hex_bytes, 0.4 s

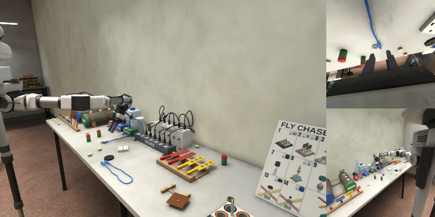R -356 424 1305, -45 83 -32, 57 0 -82, 32. Base. Camera 504, -1 22 98, 100 4 0

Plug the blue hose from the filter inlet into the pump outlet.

7C57E48D37EA77A7D9C95800800800
